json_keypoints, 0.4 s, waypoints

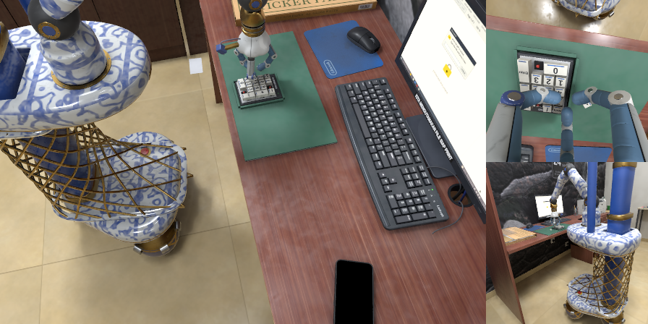R 523 14 800, -1 0 -100, 23 97 0, 20, tips 0 -19 133, 15 8 132, -15 9 132. Base. Camera 484 -822 1672, -1 52 -85, 100 -5 -4
{"arm": {"points": [524.3, 13.9, 919.9, 518.9, -5.7, 800.0, 528.1, 32.7, 799.8], "thumb": [0.0, -18.6, 133.0], "index": [14.9, 8.4, 131.9], "middle": [-15.3, 8.9, 132.4]}, "base": [0.0, 0.0, 0.000]}

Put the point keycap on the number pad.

{"arm": {"points": [548.2, 60.4, 905.7, 533.7, 45.1, 785.7, 562.1, 75.6, 785.6], "thumb": [0.0, -19.4, 133.2], "index": [16.0, 9.2, 132.1], "middle": [-16.5, 9.9, 132.9]}, "base": [0.1, -0.1, 0.000]}
